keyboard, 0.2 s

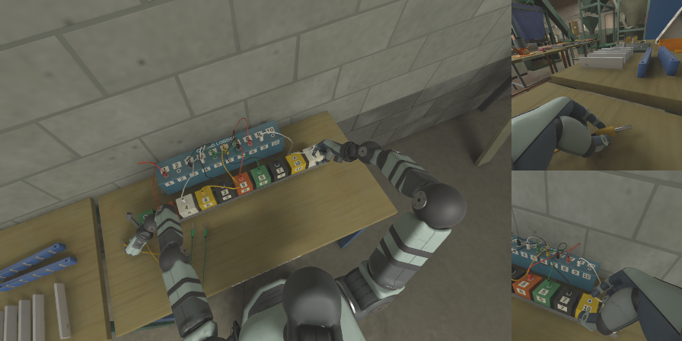R 164 846 483, -55 82 -15, -25 1 97, 16, tips 12 19 104, 13 59 105, 5 36 62, -8 34 56. L -597 1093 236, -64 75 19, 27 -1 96, 1, tips 10 -30 104, 14 -49 105, 6 -37 56, -8 -34 51. Base. Camera 1915, -6 89 46, 100 6 0

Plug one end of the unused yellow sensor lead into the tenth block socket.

L> d1 r26 s1 x1 thumb 0 9 4 index -2 -9 5 middle 0 0 -1 ring 0 -1 -1
